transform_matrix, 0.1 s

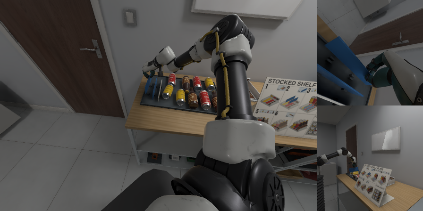R 629 -448 106, 29 -31 -91, 73 68 0, 0, tips 15 40 124, 24 54 125, 6 54 125, -10 41 57, -22 41 52. Base. Head -40 43. Camera 100 -59 516, 50 -47 -73, -64 -77 6
matrix: -0.620 0.729 0.289 0.629 0.659 0.684 -0.311 -0.448 -0.425 -0.002 -0.905 0.106; gripper: 0.000; thumb: 0.015 0.040 0.124; index: 0.024 0.054 0.125; middle: 0.006 0.054 0.125; ring: -0.010 0.041 0.057; little: -0.022 0.041 0.052
base: 0.000 0.000 0.000
head: -0.698 0.749

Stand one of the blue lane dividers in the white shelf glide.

matrix: -0.622 0.729 0.286 0.629 0.661 0.685 -0.308 -0.448 -0.421 -0.003 -0.907 0.136; thumb: 0.017 0.053 0.120; index: 0.022 0.048 0.122; middle: 0.005 0.048 0.122; ring: -0.010 0.042 0.056; little: -0.021 0.041 0.052
head: -0.696 0.749
